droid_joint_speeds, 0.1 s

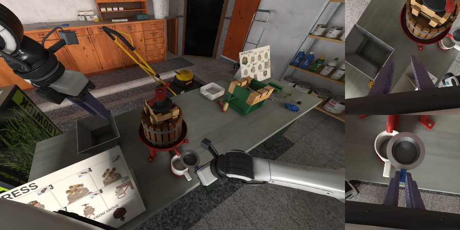R joints 68 33 -100 117 -134 64 48, 401 -29 84, 28 28 -92, 71 -71 0, 13. L joints 118 83 -94 132 -85 92 46, 379 325 354, 33 -3 -94, -7 -100 1, 40. Torso joints 393. Base. Head 15 44. Camera 149 21 635, 69 19 -70, 26 -97 0

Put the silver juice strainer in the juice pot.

[0.00, -0.01, 0.00, 0.00, 0.00, 0.01, 0.01, 1.00, 0.12, 0.45, 0.26, -0.39, 0.23, 0.28, -1.10, 0.69, 0.000, 0.000, 0.000, 0.00, 0.00, 0.00]
